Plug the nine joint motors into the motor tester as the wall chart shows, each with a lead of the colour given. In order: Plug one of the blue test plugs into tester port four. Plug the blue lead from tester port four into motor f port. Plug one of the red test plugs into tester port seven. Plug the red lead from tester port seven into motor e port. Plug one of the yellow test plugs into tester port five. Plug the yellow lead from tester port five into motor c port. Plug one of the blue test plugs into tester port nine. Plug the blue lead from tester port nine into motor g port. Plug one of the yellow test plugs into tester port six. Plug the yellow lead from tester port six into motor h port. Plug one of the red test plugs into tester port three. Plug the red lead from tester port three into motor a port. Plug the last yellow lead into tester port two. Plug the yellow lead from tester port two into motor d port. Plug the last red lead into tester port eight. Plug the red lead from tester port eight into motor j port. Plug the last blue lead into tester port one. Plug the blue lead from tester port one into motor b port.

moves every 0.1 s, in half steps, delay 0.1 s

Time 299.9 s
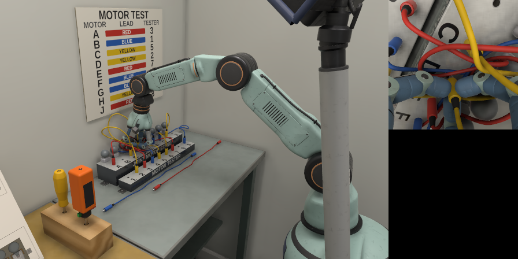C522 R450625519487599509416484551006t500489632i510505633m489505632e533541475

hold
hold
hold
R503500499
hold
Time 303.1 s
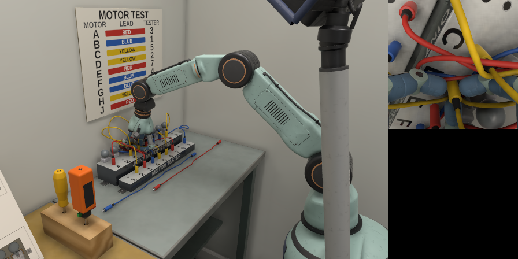C522 R450627519485598514416480551021t500481632i516509632m484510632e535539474

R507462495501506498500t500496501i504502501
R511458492497514496500t500501500m500499500
R516458490495522493500t500503500m502499500
R521462488493528492500i499499500
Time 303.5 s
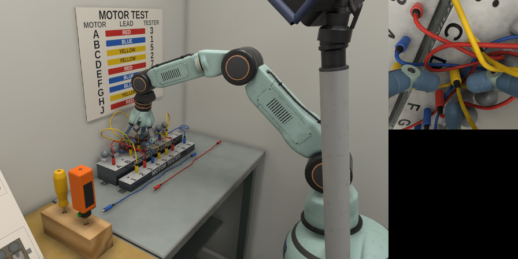C522 R452620518487598514419482555030t500477633i520512633m480511633e536537473

R522464486493532492500i497498500m502499500
R526470483491534491500
R531478482491534491500
R536486480490536493500
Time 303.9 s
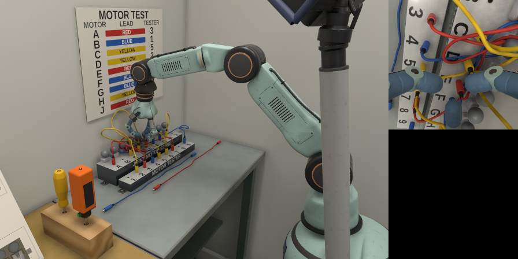C522 R458611514497600509435491576025t500480633i518510633m483510633e538534471

R538494476487536494500
R538498476487534494500
R534502474487534494500
R531506473489534495500
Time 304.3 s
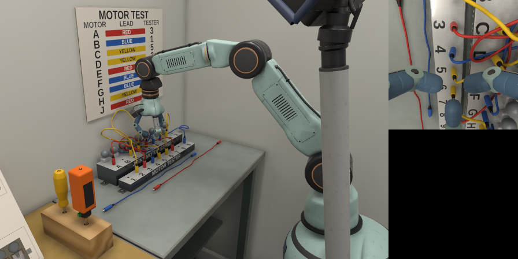C522 R466610509502600502455499589024t500480633i517510633m483510633e541531471

R525510470488534497500
R520514467487534498500
R515518465487534498500
R511524463487534498500
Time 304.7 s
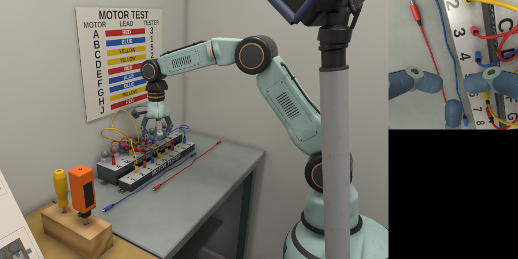C522 R472613502503600491483509598024t500480633i517510633m483510633e545528469

R506526463487534498500
R506526463487534500500
R506528463488534503500
R506532465488534503500
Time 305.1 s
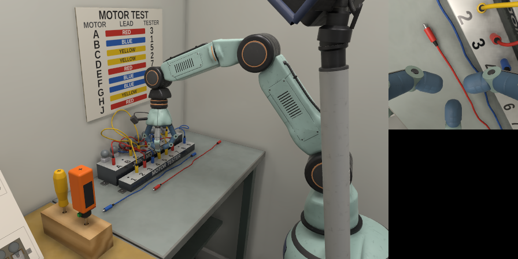C522 R473617494501598483505517598024t500480633i517510633m483510633e546527469

R505534467488534503500
R505536471488536503500
R506538474488534506500
R504538478490532506500
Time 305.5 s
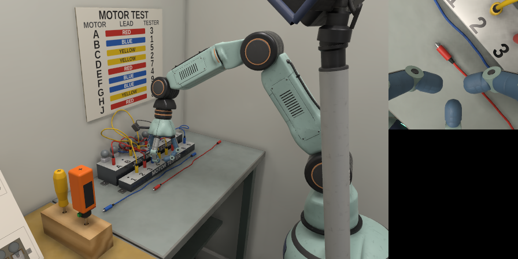C522 R474626486492596474533527590024t500480633i517510633m483510633e549525468

R505534480491528505500
R504526487494520504500
R502516492496514503500
R500508496
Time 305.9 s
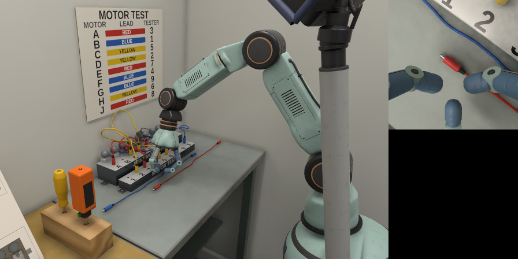C522 R475632482484594471548533581024t500480633i517510633m483510633e549524468

R500502500499502502500
hold
hold
R498508495500506500500
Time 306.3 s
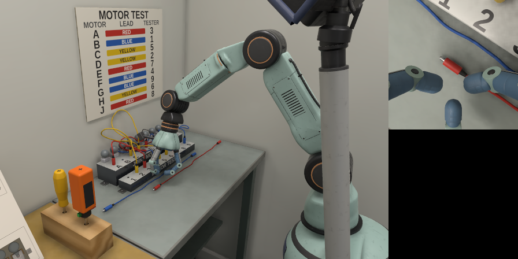C522 R475633482482594470550534580024t500480633i517510633m483510633e550524468

R496516489500512500500
R493522486500518500500
R492526485502520501500
R492528485502518501500
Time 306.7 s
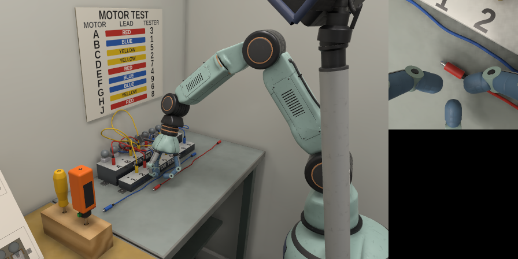C522 R474636480480594472556534575024t500480633i517510633m483510633e549524468

R494526488500514500500
R498524495500508500500
R501522498
R507512495
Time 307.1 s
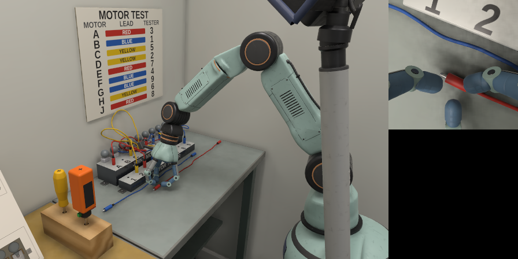C522 R473642478477594475564534569024t500480633i517510633m483510633e547526467

R516504490
R510500494
R497500501
R494500504
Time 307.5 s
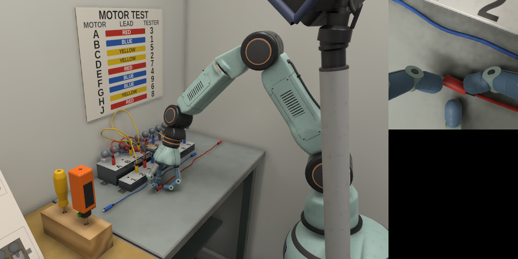C522 R475643477477594475564534569024t500480633i517510633m483510633e547525467

hold
hold
hold
hold
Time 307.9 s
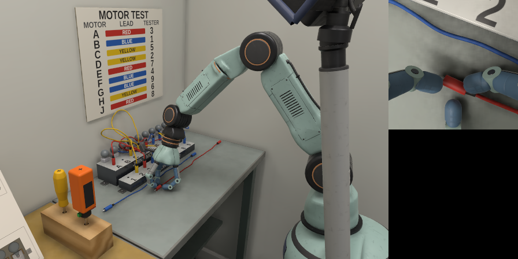C522 R474643477477594475564534569024t500480633i517510633m483510633e547525467

R497500501500492500500
R497502501499486502500
R497508501499486502500
R498512499500490500500
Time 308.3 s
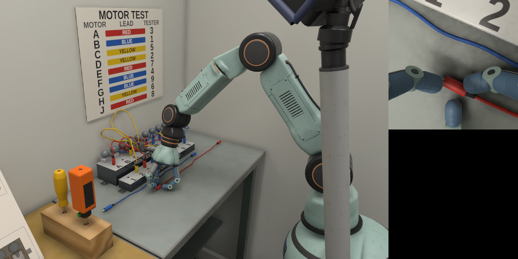C522 R474643477478594474560535573024t500480633i517510633m483510633e547526468

R500510500
hold
hold
hold
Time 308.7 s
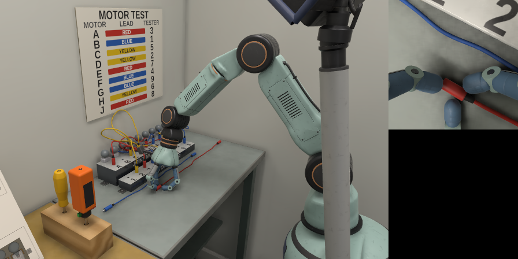C522 R474645477479594473556534575023t500480633i517509632m483509632e545527468

Rt500504499i496498500m504498500
hold
Rt500504500i496498500m504498500
Rt500498500i496498500m504498500
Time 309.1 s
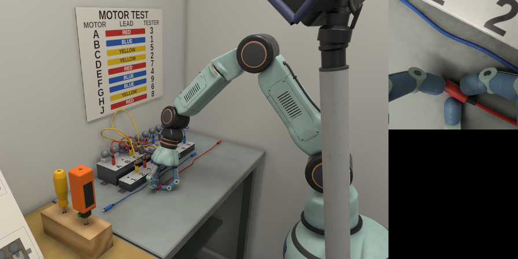C522 R474645477479594473556534575016t500483632i514507632m487507632e545527468

Ri496498500m504498500
Rt500499501i499500500m501500500
Rt500507497i493497495m507497495
Rt500513493i486493488m514493488
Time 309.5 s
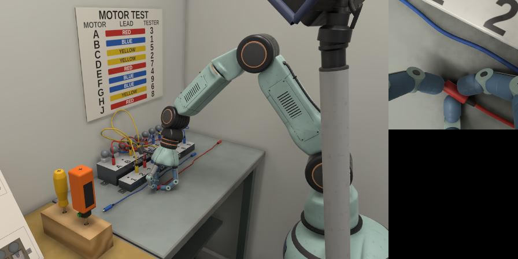C522 R474645477479594473556534575014t500482632i512506633m488506633e545527468

Rt500515490i481490483m519490483
Rt500512492i482491485
hold
Rt500511493
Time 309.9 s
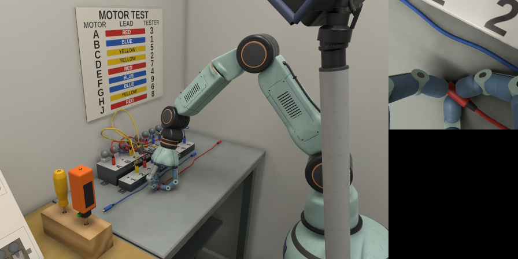C522 R474645477479594473556535575010t500486630i511505631m489505632e545527468

R500500500
R501490503
R502478505
R509462518
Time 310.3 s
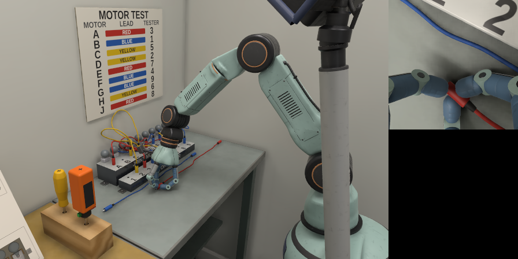C522 R474644477479594473556534575010t500486631i511505631m489505631e546527468

R517454526
R513466519
hold
R499500502
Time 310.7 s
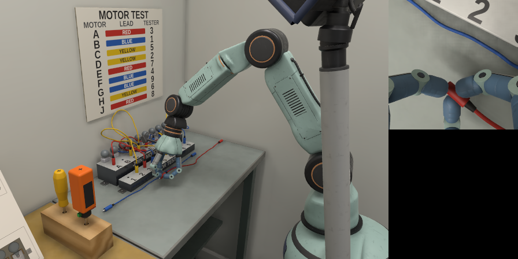C522 R476636481479594473556535575010t500486631i511505631m489505632e550523468

hold
Rt500505505i483492486m519492484
Rt500507506i488494491m512495491
Ri488495491
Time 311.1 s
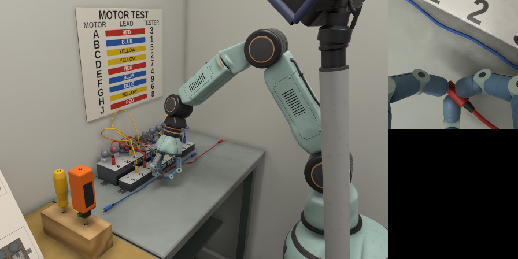C522 R476636481479594473556535575009t500486635i511505631m489505632e550524468

Rt500506501m513495491
Rt500506501
Rt500506501i486496491
Rt500507501i488497493m513496491
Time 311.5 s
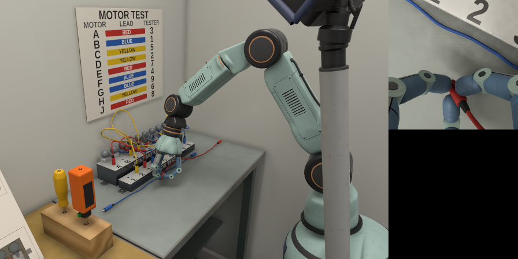C522 R476636481479594473556535575008t500490640i512504632m488505632e550524468

hold
hold
hold
hold
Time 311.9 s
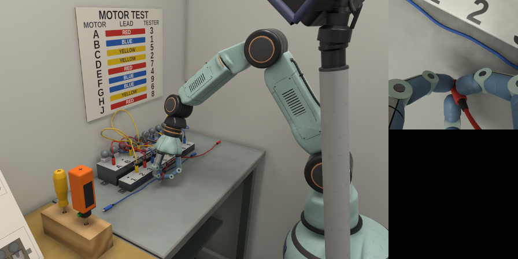C522 R476636481479594473556535575007t500491642i512505633m488506633e550524468

R507490499501498498500
R515480501504494495500
R527468500510490494500
R536458499513486491500
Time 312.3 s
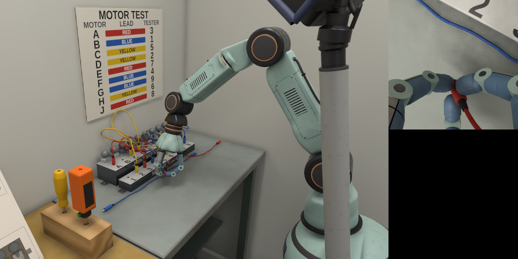C522 R479632482483595475554530579007t500491642i512505633m488506633e553521466

R539450501514484489500
R540450499514484489500
R540452499516484490500
R542452500516484490500
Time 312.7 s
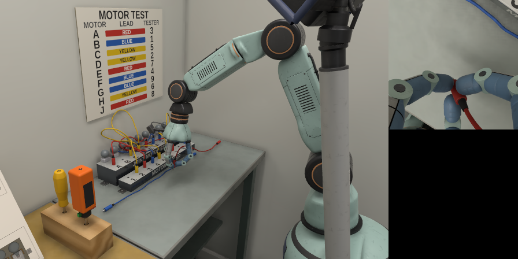C522 R488622482492598485546517587007t500491642i512505633m488506633e562516461

R539450501515484492500
R538450500515484492500
R533460500514488493500
R529468500512490494500
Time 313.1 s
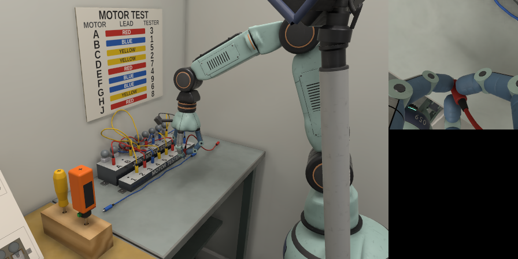C522 R496612482497600494537506593007t500491642i512505633m488506633e569512457

R521478499507492495500
R511486501504494495500
R505492507504494497500
R501496516503492499500
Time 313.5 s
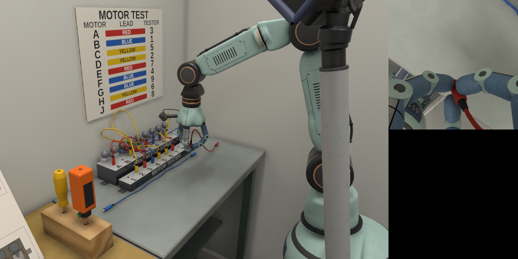C522 R500608483500600500532500595007t500491642i512505633m488506633e574510455

R501498525503488499500
R502498534504482500500
R501496549506474501500
R501494563509466500500
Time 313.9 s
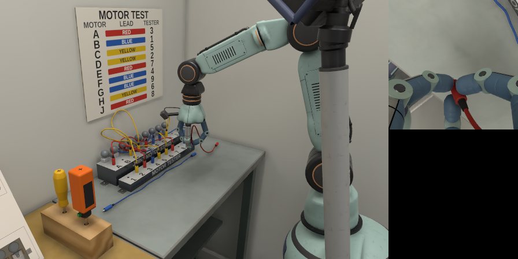C522 R500607489500600502521498598007t500491642i512505633m488506633e574511455

R500494569509464500500
R502494570509464500500
R501494572509462500500
R502494570510462503500
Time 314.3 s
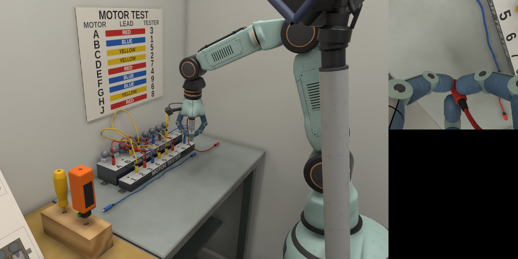C522 R500606504499600508494492599007t500491642i512505633m488506633e571512458

R502494570510464503500
R505494569510464503500
R502494570509464504500
R502494570509464504500
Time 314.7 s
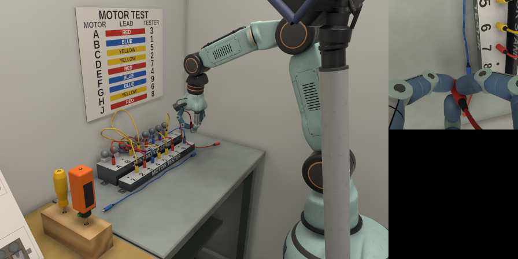C522 R501605520494599513467485593007t500491642i512505633m488506633e570513461

R502496570509464504500
R499500566507464503500
R492508558506464505500
R485518550508462506500
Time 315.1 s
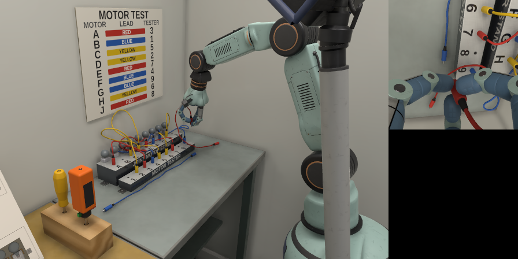C522 R500604535487598516443480580007t500492642i512505633m488506633e567515466

R476530542507462508500
R468540535505464507500
R467548528505466507500
R467550522505472507500
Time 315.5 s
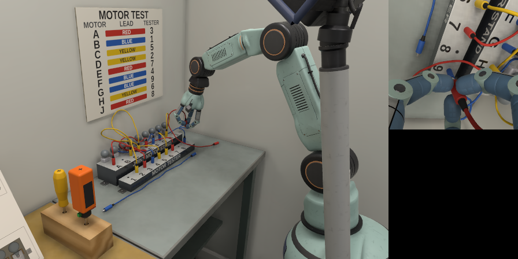C522 R494612543477596514425473560007t500492642i512505633m488506633e563519473

R474550517503480504500
R481550511501488503500
R488546506
R494538504
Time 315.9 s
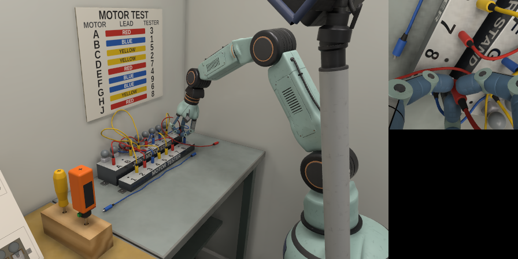C522 R489624547473595513418470549007t500492642i512505633m488506633e557525480

R497524501
hold
R500500500
hold
R500502500
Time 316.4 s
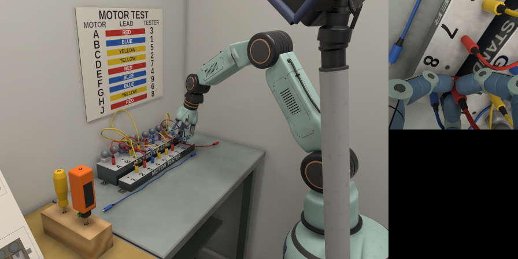C522 R488627547473595513418470549007t500491642i512505633m488506633e556526481

R499512502501500503500
R499522502503500504500
R499524502
R500520500
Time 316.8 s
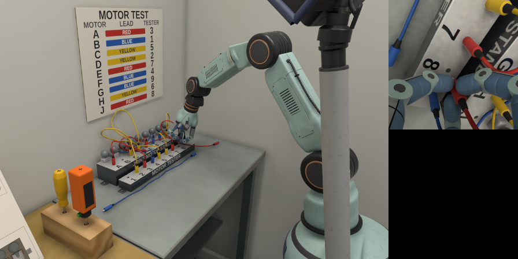C522 R488630547471595514419468549007t500492642i512505633m488506633e555527482

R500512500
hold
hold
R500502500
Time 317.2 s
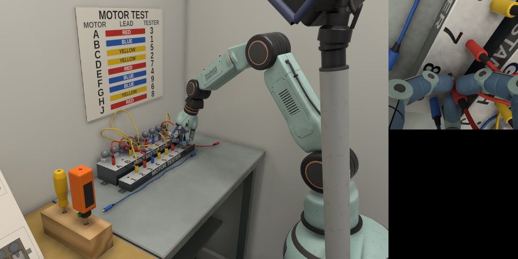C522 R488632547471595514419468549007t500492642i512505633m488506633e555527482

hold
hold
R500506500
R501510498
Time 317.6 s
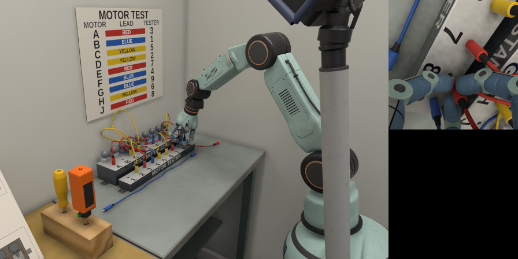C522 R488632547471595514419468549007t500492642i512505633m488506633e555527482

R501512498500500500500
R500510500
R500510500
R500512500
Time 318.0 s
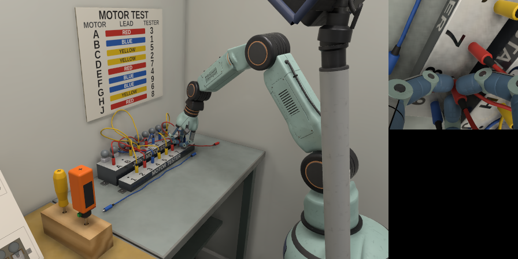C522 R488633547471595514419468549007t500492642i512505633m488506633e554528483

R500514500
R500514500
R500516500
R500518500
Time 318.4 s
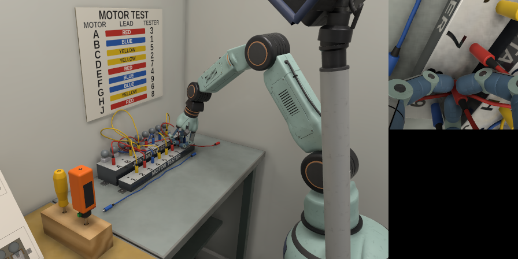C522 R488634547470594514419467549007t500492642i512505633m488506633e554528483

R500518500
hold
hold
R497512501497500492500t500489490i502504499m496502500
R495508502493500486500t500486489i503504500
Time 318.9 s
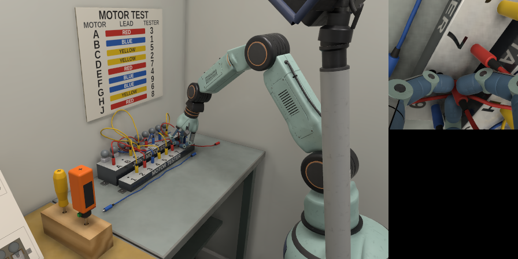C522 R488635547470594514419467549007t500492642i512505633m488507632e554528483

R490504506490502480500t500488489i504505500m495503500
R489496508490502475500t500498498
R490496506492502479500t500502502m497502501
R492498503495502487500t500503503m499501501
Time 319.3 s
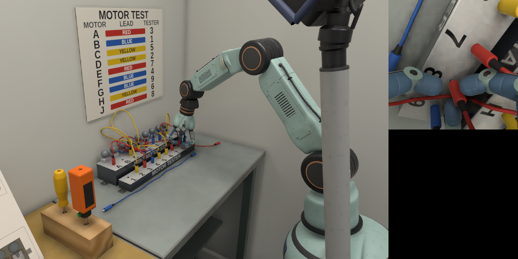C522 R487635548483598508416481551020t500480630i514508631m484509632e550533486

Ri502503501m501500500
Ri502502502m502499500
R499498502501500498500
hold
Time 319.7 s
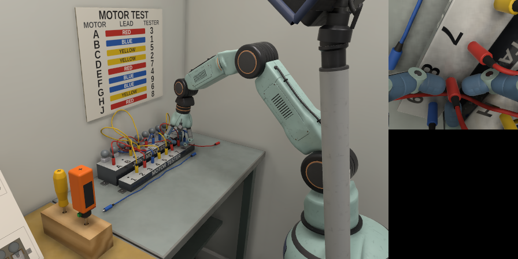C522 R487634548488599506415487552020t500483633i515510632m484509633e548535487

R498500499t500505500i497498501m504498500
Ri496498500m504498500
R497502496t500505500i495497500m504498500
Rt500499500i495497499m504497500
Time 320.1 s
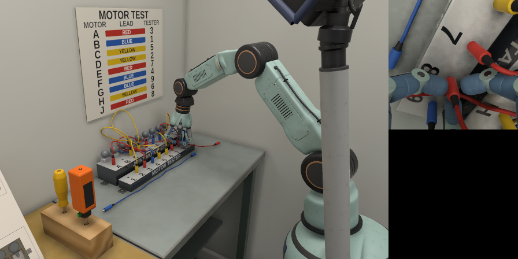C522 R487634548489599507415487552014t500486633i514508633m487507633e548535487

Ri495497500m505497500
R500502500i500499499
Rm503498499
R503506499t500507496i491494493m509494492
